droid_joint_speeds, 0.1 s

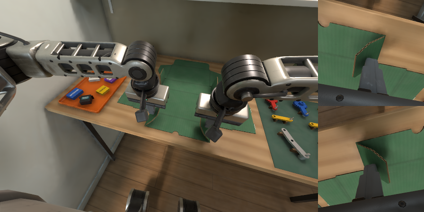R joints 94 38 -98 128 -102 86 -81, 361 -108 50, 21 -3 -98, 13 99 0, 0. L joints 86 34 -89 121 75 -89 79, 386 81 51, 21 -3 -98, 13 99 0, 0. Torso joints 316. Base. Head 9 49. Camera 117 12 386, 65 11 -75, 16 -99 0

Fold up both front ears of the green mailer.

[-0.22, -0.15, -0.16, -0.15, -0.30, -0.13, 0.07, 1.00, -0.21, -0.13, -0.16, -0.09, -0.29, 0.13, 0.09, 1.00, 0.000, 0.000, 0.000, 0.00, 0.00, 0.00]
